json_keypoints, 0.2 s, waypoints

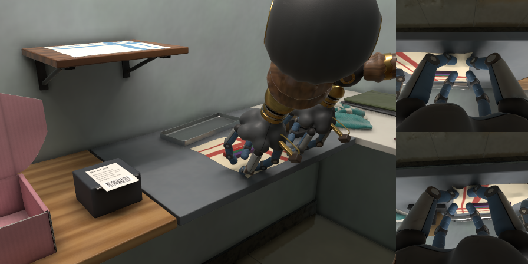R 389 -46 27, 50 4 -86, 61 69 38, 32, tips 0 -24 179, 30 0 179, 0 27 180, -30 0 179. L 388 153 27, 50 -3 -87, -61 69 -38, 36, tips 0 27 178, 30 0 179, 0 -29 179, -27 0 179. Base. Camera -232 771 432, 75 -56 -34, -60 -80 -1
{"right": {"points": [329.2, -50.7, 130.9, 373.4, -64.4, 17.2, 405.1, -28.6, 37.0], "thumb": [0.0, -24.1, 178.6], "index": [30.0, 0.3, 179.0], "middle": [0.2, 27.3, 179.6], "ring": [-29.7, 0.1, 179.2]}, "left": {"points": [327.8, 156.5, 131.3, 370.4, 172.1, 16.7, 404.9, 133.0, 38.0], "thumb": [0.0, 27.0, 177.8], "index": [29.9, 0.1, 179.0], "middle": [0.0, -29.0, 179.3], "ring": [-27.4, 0.3, 179.4]}, "base": [0.0, 0.0, 0.000]}

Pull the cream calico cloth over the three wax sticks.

{"right": {"points": [327.1, -49.0, 128.8, 374.3, -59.0, 16.9, 400.2, -29.8, 33.2], "thumb": [0.0, -19.1, 178.6], "index": [25.0, 0.3, 179.0], "middle": [0.2, 20.3, 178.6], "ring": [-23.7, 0.1, 179.2]}, "left": {"points": [325.3, 154.7, 129.2, 370.0, 167.5, 15.8, 400.2, 133.3, 34.6], "thumb": [0.0, 24.0, 178.8], "index": [24.9, 0.1, 179.0], "middle": [0.0, -22.9, 179.3], "ring": [-21.4, 0.3, 179.5]}, "base": [-0.1, 0.2, 0.000]}
